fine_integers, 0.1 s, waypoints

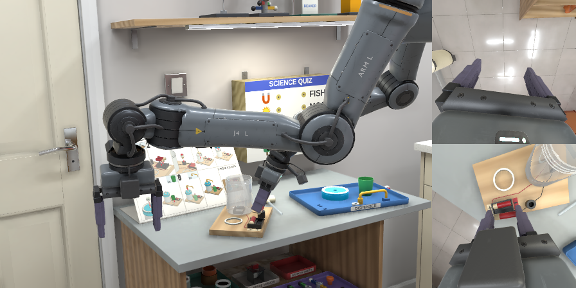R 474 -220 84, 40 5 -92, 10 -99 -2, 49. L 526 394 229, 11 -12 -99, -78 -63 -1, 94. Base. Camera -10 1195 570, 39 -90 -20, -92 -39 -4
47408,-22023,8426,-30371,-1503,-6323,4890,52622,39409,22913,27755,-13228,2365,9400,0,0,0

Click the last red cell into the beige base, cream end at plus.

47771,-21543,8119,-30273,-2386,-6492,3890,52580,39373,22834,27744,-13232,2366,9400,14,48,-9
